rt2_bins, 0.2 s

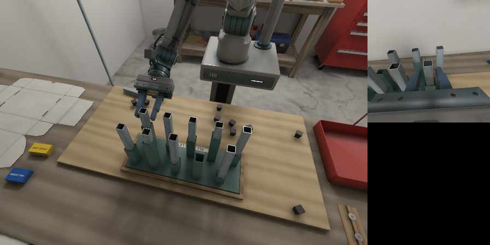R 576 -220 186, 95 0 -31, 0 -100 0, 36. Base. Camera 873 -30 559, -61 -16 -77, -24 97 -1

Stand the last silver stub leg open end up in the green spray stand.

0 115 128 132 126 126 130 171 128 128 128
